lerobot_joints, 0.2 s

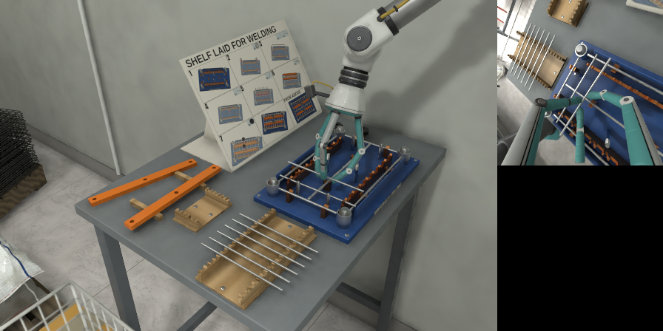R joints 47 114 -84 111 124 -41 108, 273 -591 67, 28 31 -91, -61 -68 -42, 18, tips 0 -2 198, 19 12 200, -19 11 200. Torso joints 433. Base. Camera 468 233 640, -3 -84 -55, -100 5 -3
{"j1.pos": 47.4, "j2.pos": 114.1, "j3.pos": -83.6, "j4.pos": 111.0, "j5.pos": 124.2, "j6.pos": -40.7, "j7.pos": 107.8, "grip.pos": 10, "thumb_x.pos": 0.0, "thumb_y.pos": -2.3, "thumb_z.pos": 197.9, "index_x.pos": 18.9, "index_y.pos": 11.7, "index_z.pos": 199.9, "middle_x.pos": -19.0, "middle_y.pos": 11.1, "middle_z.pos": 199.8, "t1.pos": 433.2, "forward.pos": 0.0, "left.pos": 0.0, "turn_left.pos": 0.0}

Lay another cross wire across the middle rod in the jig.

{"j1.pos": 47.6, "j2.pos": 113.8, "j3.pos": -84.2, "j4.pos": 110.2, "j5.pos": 125.0, "j6.pos": -41.0, "j7.pos": 106.5, "grip.pos": 2, "thumb_x.pos": 0.0, "thumb_y.pos": 2.3, "thumb_z.pos": 196.3, "index_x.pos": 16.8, "index_y.pos": 8.1, "index_z.pos": 199.0, "middle_x.pos": -16.9, "middle_y.pos": 6.9, "middle_z.pos": 198.8, "t1.pos": 433.2, "forward.pos": -0.1, "left.pos": 0.0, "turn_left.pos": 0.0}
